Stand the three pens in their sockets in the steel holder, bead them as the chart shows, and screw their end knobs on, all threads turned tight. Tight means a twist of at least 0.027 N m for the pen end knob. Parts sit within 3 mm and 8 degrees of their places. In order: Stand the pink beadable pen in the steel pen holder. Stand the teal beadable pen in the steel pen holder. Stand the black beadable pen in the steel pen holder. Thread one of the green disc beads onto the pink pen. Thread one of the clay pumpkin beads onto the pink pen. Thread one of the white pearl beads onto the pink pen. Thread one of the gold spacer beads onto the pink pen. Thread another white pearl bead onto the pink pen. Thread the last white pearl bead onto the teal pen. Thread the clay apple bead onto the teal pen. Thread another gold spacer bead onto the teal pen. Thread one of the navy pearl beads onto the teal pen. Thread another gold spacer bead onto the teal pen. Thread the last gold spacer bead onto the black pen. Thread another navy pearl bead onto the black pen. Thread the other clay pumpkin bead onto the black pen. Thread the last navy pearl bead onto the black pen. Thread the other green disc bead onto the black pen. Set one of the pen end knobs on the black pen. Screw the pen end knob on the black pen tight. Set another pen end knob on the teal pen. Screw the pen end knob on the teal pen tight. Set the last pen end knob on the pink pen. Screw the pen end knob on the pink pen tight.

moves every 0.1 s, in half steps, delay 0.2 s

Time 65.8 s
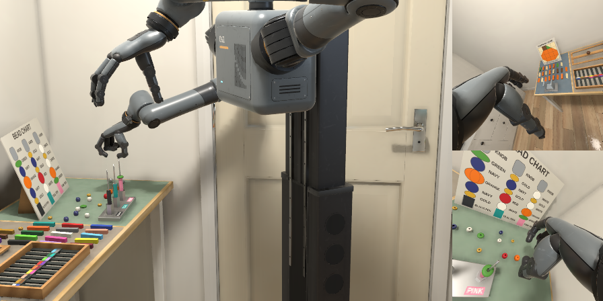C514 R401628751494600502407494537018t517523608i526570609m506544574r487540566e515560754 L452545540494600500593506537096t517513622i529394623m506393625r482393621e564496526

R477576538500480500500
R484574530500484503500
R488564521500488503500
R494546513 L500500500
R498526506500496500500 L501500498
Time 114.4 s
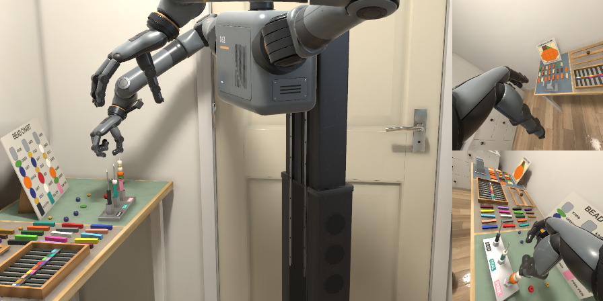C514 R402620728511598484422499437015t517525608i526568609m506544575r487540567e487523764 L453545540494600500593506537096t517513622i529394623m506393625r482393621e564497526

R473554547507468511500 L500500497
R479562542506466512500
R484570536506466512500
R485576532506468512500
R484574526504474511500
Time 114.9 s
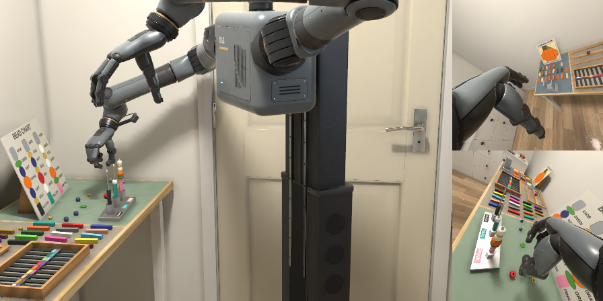C514 R395635743505600492446496416015t517525608i526568609m506544575r487540567e481546760 L452545540494600500593506537096t517513622i529394623m506393625r482393621e564497526

R489562520502480507500
R496544512502486504500
R497526508502494504500
R501510506
hold
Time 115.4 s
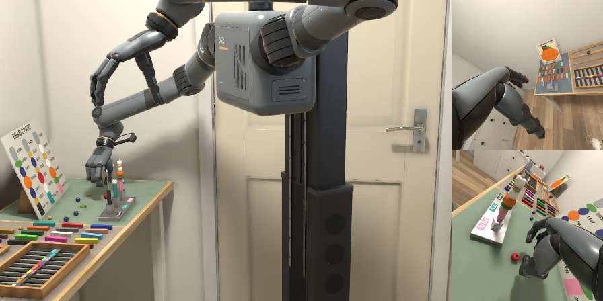C514 R392651748500600494464494407015t517525608i526568609m506544575r487540567e469562748 L452545540494600500593506537096t517513622i529394623m506393625r482393621e564497526

R500500503
L499500502
hold
hold
R504514498e491500493
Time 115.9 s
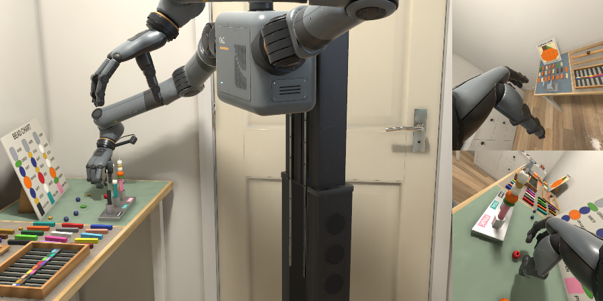C514 R392652748499600494465495407015t517525608i526568609m506544575r487540567e468562747 L452545540494600500593506537096t517513622i529394623m506393625r482393621e564497526

R508528499e487508487
R506534499
R504534498
R501528498500498500500
R501520498 L501500498
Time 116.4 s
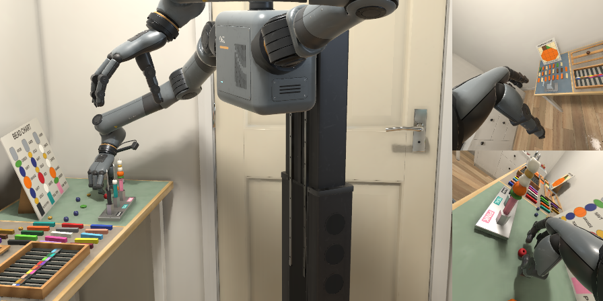C514 R393658748499600494465494407015t517525608i526568609m506544575r487540567e466564745 L452545540494600500593506537096t517513622i529394623m506393625r482393621e564497526

R500510500
R500506500
hold
hold
hold
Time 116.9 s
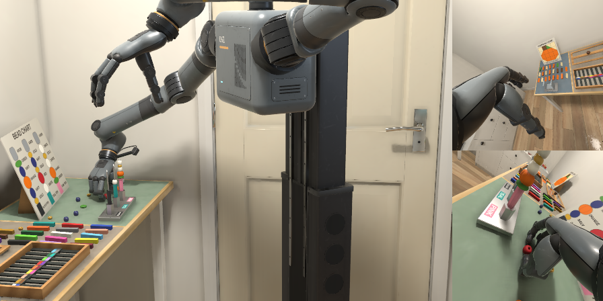C514 R393662748499600494465494406015t517525608i526568609m506544575r487540567e462567740 L452545540494600500593506537096t517513622i529394623m506393625r482393621e564497526

Rt500505500i500495500
hold
Ri500495500
Ri500495500
Ri500495500
Rt500501500i500494500
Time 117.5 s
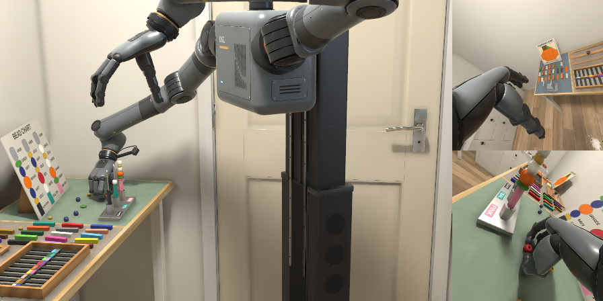C514 R393662748499600494465495406008t517529608i525564609m506544575r487540567e462567740 L452545540494600500593506537096t517513622i529394623m506393625r482393621e564497526

Rt500499500i500499499
Rt500502499i500498498m500500497r500500498
Rr500500497
Rt501504498i500496498m500500497
R502500501m500500497r500500497
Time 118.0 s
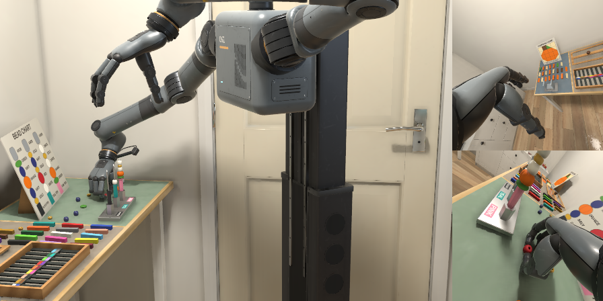C514 R393662748499600494465495406007t517529608i525560609m506544574r487540566e462567740 L452545540494600500593506537096t517513622i529394623m506393625r482393621e564497526

Rm500500497r500500497
R500500500m500500497
Rm500500497r500500497
Rm500500497
R500494500
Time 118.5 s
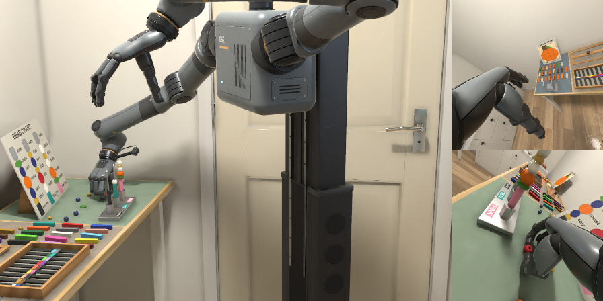C514 R393663748499600494465494406005t517530607i525559609m506544569r487540561e462567740 L452545540494600500593506537096t517513622i529394623m506393625r482393621e564497526

R500484500m500500498r500501498
R500470500500502500500 L500498500
R501454496500504500500
R502436488500508500500
R503422480500512500500
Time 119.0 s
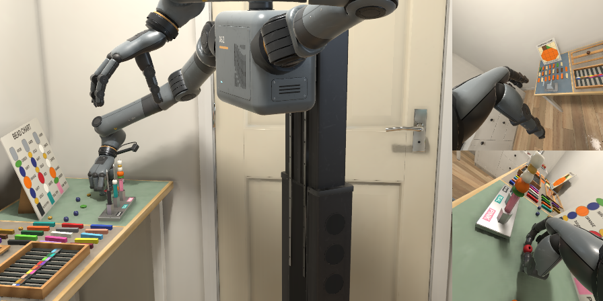C514 R393658748499600495464495407005t517530607i525559609m506544565r487541558e466565744 L452545540494600500593506537096t517513622i529394623m506393625r482393621e564497526

R505414471500514500500e553434552
R509416463499516502500e547426547
R512420456497518500500
R516424451497518500500
R518430448500516500500
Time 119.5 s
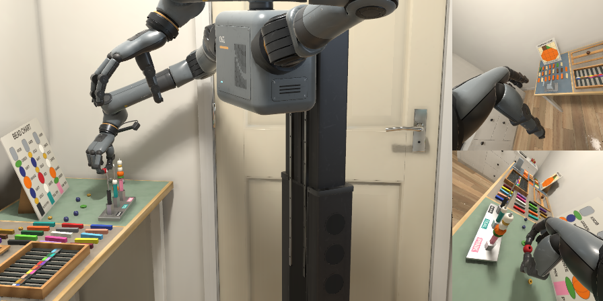C514 R394636741498600496452495412005t517530607i525559609m506544565r487541558e480549758 L452545540494600500593506537096t517513622i529394623m506393625r482393621e564497526

R525442440500516500500
R531456435497516500500e520426511
R534472435497514500500e508436503
R530486442498510499500e504462501
R522494456500506500500e512484502
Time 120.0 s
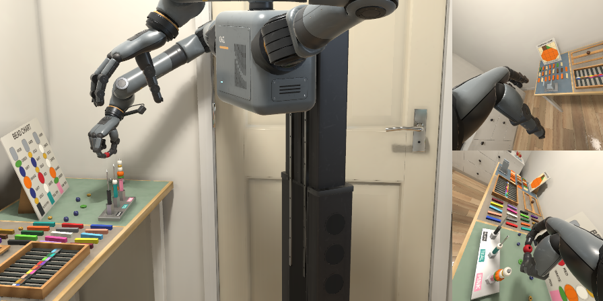C514 R400620726497600495440494420005t517530607i525559609m506544565r487541558e488528764 L452545540494600500593506537096t517513622i529394623m506393625r482393621e564497526

R514498476500504500500e512498502 L499500502
R506500489e509504502
Re504504501
R500500500
hold
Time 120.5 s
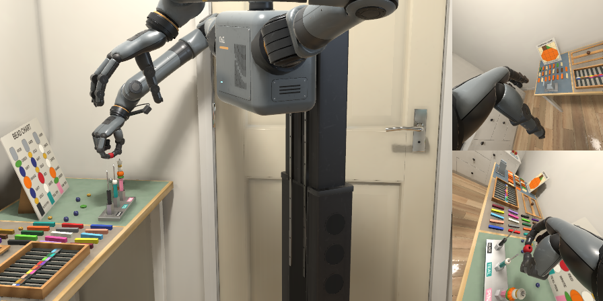C514 R405618716497600495435494424005t517530607i525559609m506544565r487541558e490522764 L452545540494600500593506537096t517513622i529394623m506393625r482393621e564497526

R504504501
R513512503
R515518504e515518504
R509520502e513526500
R503516500e503520500
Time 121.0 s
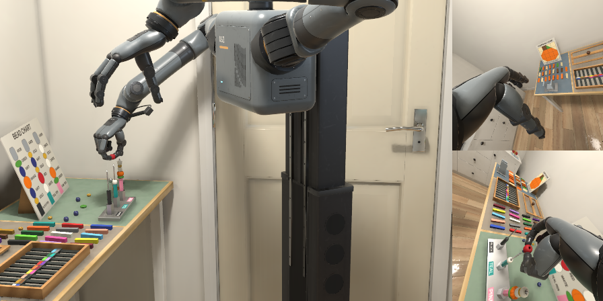C514 R406620716497600495435494424005t517530607i525559609m506544565r487541558e491523764 L452545540494600500593506537096t517513622i529394623m506393625r482393621e564497526

R497512498 L501500498
R494510498
R496508499
R500514500 L500500500
R502520501
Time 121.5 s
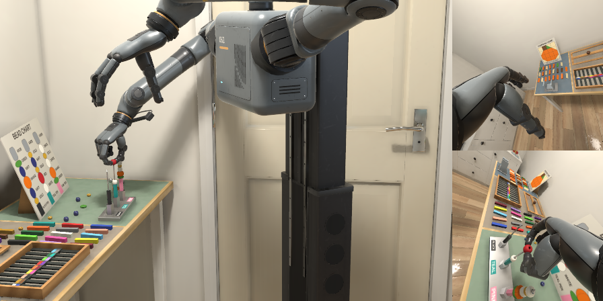C514 R407624716497600495435494424005t517530607i525559609m506544565r487541558e491527764 L452545540494600500593506537096t517513622i529394623m506393625r482393621e565497526

R502528501
R500536500
R498538499
R498530499
R500520500
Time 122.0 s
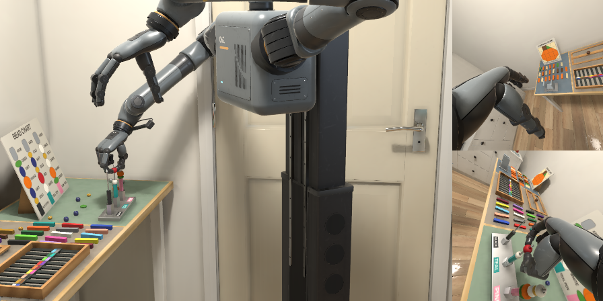C514 R407632716497600495435494424005t517530607i525559609m506544565r487541558e489531764 L452545540494600500593506537096t517513622i529394623m506393625r482393621e564497526

R503512500
R500506500
hold
hold
hold
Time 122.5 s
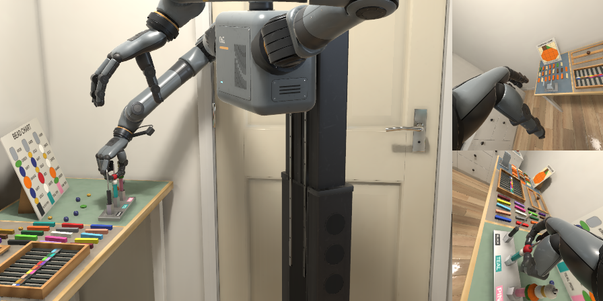C514 R407636716497600495435494424005t517530607i525559609m506544565r487541558e488535763 L452545540494600500593506537096t517513622i529394623m506393625r482393621e564497526

Rt500502500i500498500
Rt501500500i500499500
Rt500499500i500501500
R502500501t500498499i500502499 L499500502
Rt500497500i500502499
Rt500497500i500503499 L500500500
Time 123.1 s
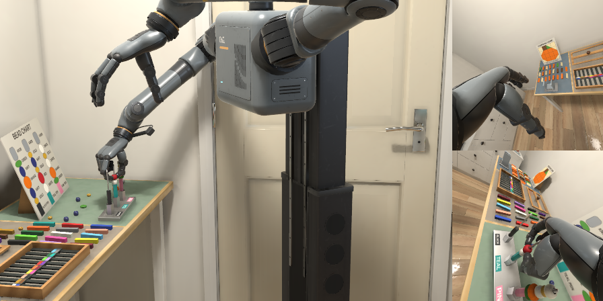C514 R407636716497600495435494424007t517529607i525560609m506544565r487541558e488536763 L452545540494600500593506537096t517513622i529394623m506393625r482393621e564497526

Rt500497500i500505500m500500501r500500501
Rt500499500m500500505r500499504 L501500498
R501486498i500503501m500500506r500499506e499484502
R500462500t500501501m500500506r500499506e502466504
R497442500m500500505r500500505e506456505
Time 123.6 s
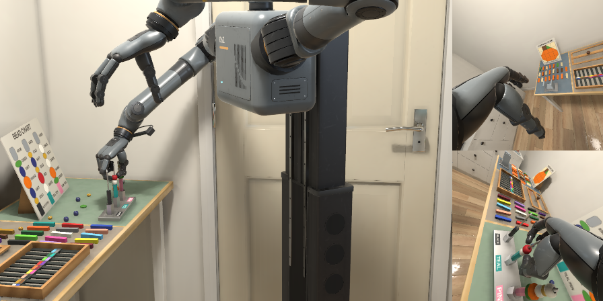C514 R407636716497600495435494424013t517525607i526566608m506544568r487541560e489536763 L452545540494600500593506537096t517513622i529394623m506393625r482393621e564497526

R499430502e516458505
R486438517500502500500t500501500i500498500m500500502e522478505
R463458547500504500500i500499500m500500501e512506502
R444482570498506499500e494530498
R436506577498506499500e477542494
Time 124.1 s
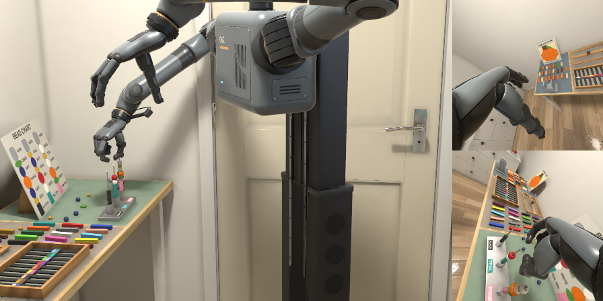C514 R405620719496600496434494425012t517526608i526566609m506544574r487540566e492526764 L453545540494600500593506537096t517513622i529394623m506393625r482393621e564497526

R436524577500508500500
R441534574502508501500 L499500502
R448546569502508501500 L501500498
R451556561500510500500
R455568556500510500500
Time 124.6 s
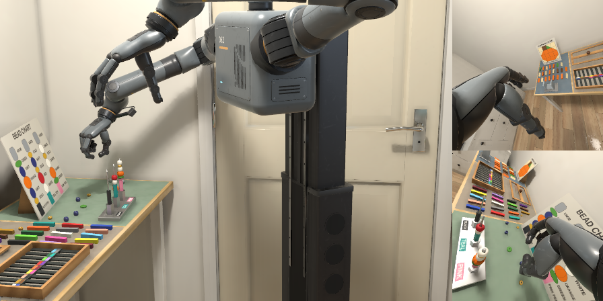C514 R388625740496600495429494429011t517527608i526565609m506544575r487540566e486538762 L452545540494600500593506537096t517513622i529394623m506393625r482393621e564497526

R459578552502508501500
R466578542502508501500
R474570533503506500500
R483556522504504501500
R490540515
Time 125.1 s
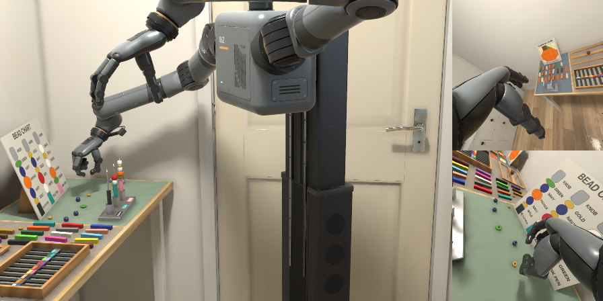C514 R378643753496600494425493435011t517527608i526565609m506544575r487540566e472558752 L452545540494600500593506537096t517513622i529394623m506393625r482393621e564497526

R495522509502502501500
R499508504
R501502506 L500500503
hold
hold
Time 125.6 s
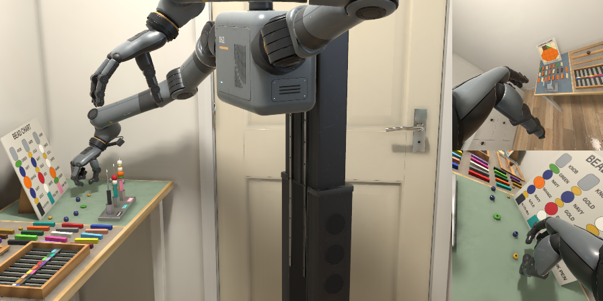C514 R375652757496600495423494436011t517527608i526565609m506544575r487540566e464564744 L452545540494600500593506537096t517513622i529394623m506393625r482393621e564497526

R502514497
R505528497
R505534497
R502532497
R501528498
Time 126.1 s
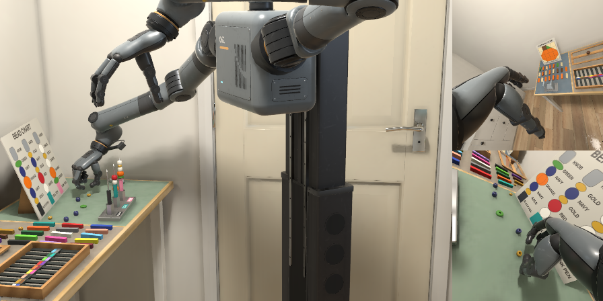C514 R376656757496600496423494436011t517527608i526565609m506544575r487540566e462565742 L452545540494600500593506537096t517513622i529394623m506393625r482393621e564497526

R500520497 L501500498
R500512497e479496481
R500506500e484494488
Re494498495
hold
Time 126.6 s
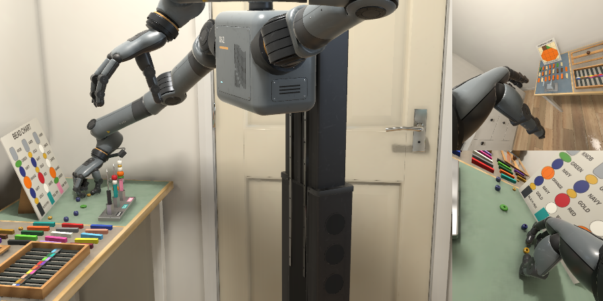C514 R376662756496600496423494436011t517527608i526565609m506544575r487540566e455567735 L452545540494600500593506537096t517513622i529394623m506393625r482393621e564497526

hold
Rt500502500i500497500
Rt500504500i499495500
hold
Rt500503500i499495500
Rt500502500i499495500
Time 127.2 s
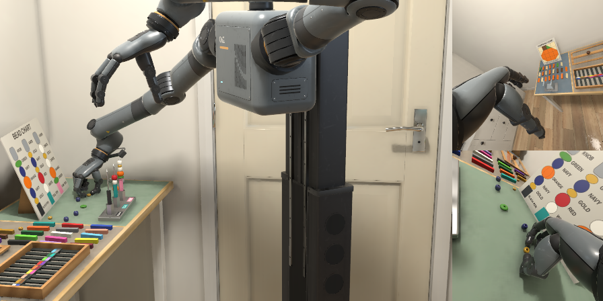C514 R376662756496600496423494436007t517529607i525562609m506544575r487540566e454567734 L452545540494600500593506537096t517513622i529394623m506393625r482393621e564497526

Rt500502500i499495500
Rt500502500i499495500
Rt500499500i500499499
Rt501501499i500498498m500500499r500500499
Rt501503498i500498497m500500497r500500497
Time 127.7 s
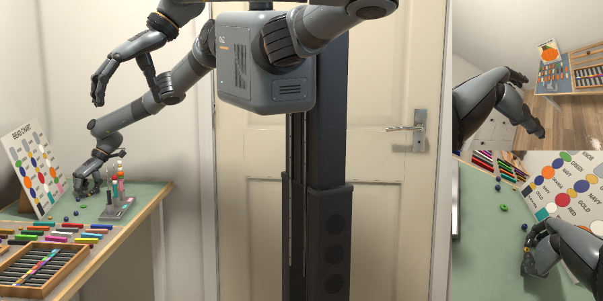C514 R376662756496600496423494436002t517532608i525556610m506544575r487540566e454567734 L452545540494600500593506537096t517513622i529394623m506393625r482393621e564497526

Rt501505499i500496499
R502500501m500500497r500500497
Rt500503499m500500497r500500497
Ri500496498m500500497
Rt501503499m500500497r500500497 L499500502
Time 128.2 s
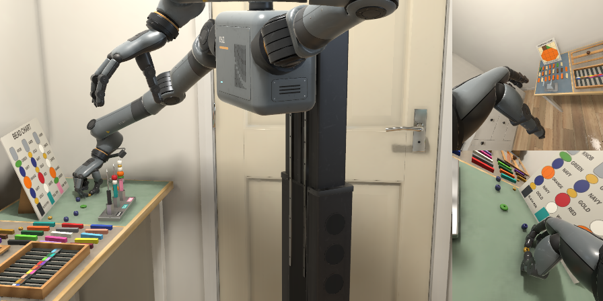C514 R376662756496600496423494436001t517533607i525556609m506544571r487540563e454567734 L452545540494600500593506537096t517513622i529394623m506393625r482393621e564497526

R500498500m500500497
R499488502500502500500
R499474502m500500497r500501498
R507456495500496500500
R514438483500492500500
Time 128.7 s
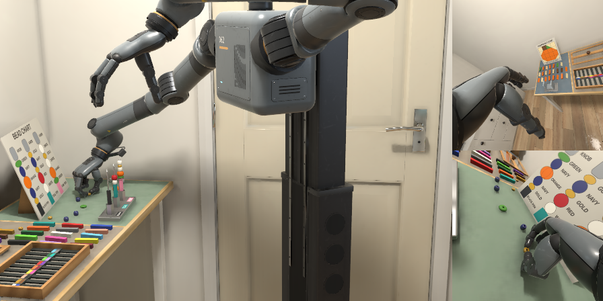C514 R376661756496600496423494437001t517532607i525555609m506544567r487540560e457567737 L452545540494600500593506537096t517513622i529394623m506393625r482393621e564497526

R524424470500488500500e566450568
R529416457499486502500 L501500498
R535416449497484500500
R539418444498482499500 L501500498
R542426441498482499500
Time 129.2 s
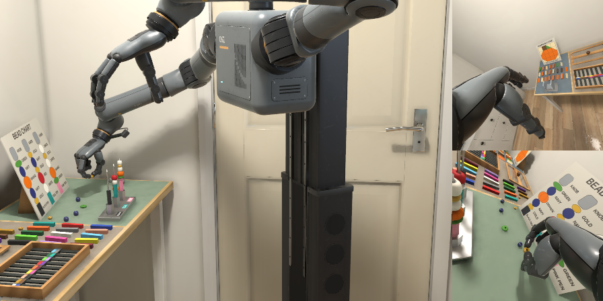C514 R382642749496600496429494430001t517532607i525555609m506544565r487541558e474556753 L452545540494600500593506537096t517513622i529394623m506393625r482393621e564497526

R545432436498482499500
R549442432497482500500e529438521
R550450427497482500500
R550466427500484500500
R549478429500488500500
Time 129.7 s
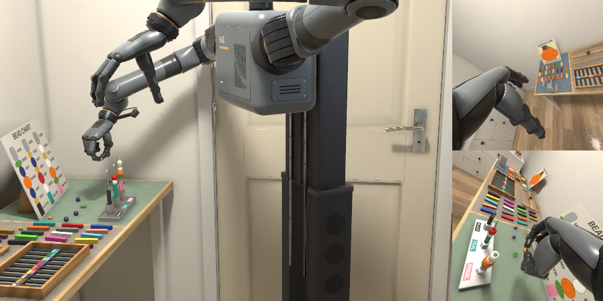C514 R395623731497600495442494419001t517532607i525555609m506544565r487541558e485538762 L452545540494600500593506537096t517513622i529394623m506393625r482393621e564497526

R539490444498492499500
R527496460498494499500e506484502 L499500502
R513500480e502488501
hold
hold
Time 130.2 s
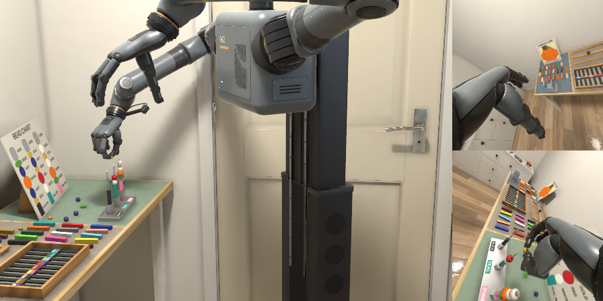C514 R405619716498600495449494414001t517532607i525555609m506544565r487541558e490529764 L452545540494600500593506537096t517513622i529394623m506393625r482393621e564497526

hold
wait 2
R498498499
hold
R498500499 L501498498
hold
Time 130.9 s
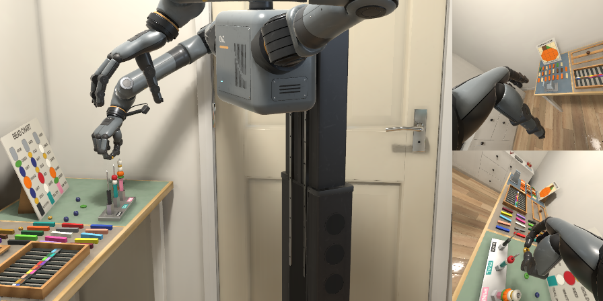C514 R405619716498600495449494414001t517532607i525555609m506544565r487541558e490529764 L452545540494600500593506537096t517513622i529394623m506393625r482393621e564497526

hold
L500500500
R503504502
R510510503
R513514503
R509516502
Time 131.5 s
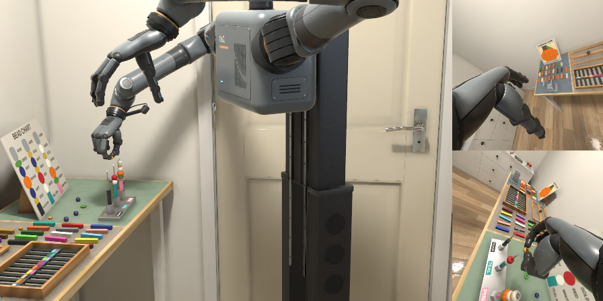C514 R405619716498600495449494414001t517532607i525555609m506544565r487541558e490529764 L452545540494600500593506537096t517513622i529394623m506393625r482393621e564496526

R503514500
R497510498
R494510498
R498510499
R500514500
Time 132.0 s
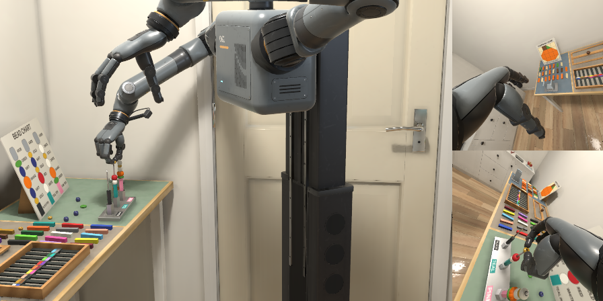C514 R407623716498600495449494414001t517532607i525555609m506544565r487541558e490531764 L452545540494600500593506537096t517513622i529394623m506393625r482393621e564496526

R500520500
R500524500
R500528500e494514498
R500526500e494512498
R500516500e494508498
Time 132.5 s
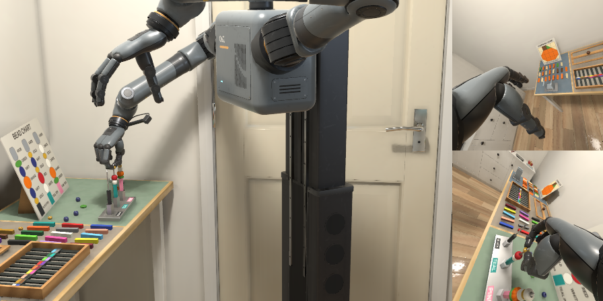C514 R406628716498600495449494414001t517532607i525555609m506544565r487541558e489534763 L452545540494600500593506537096t517513622i529394623m506393625r482393621e564496526

R502508501
hold
hold
hold
hold
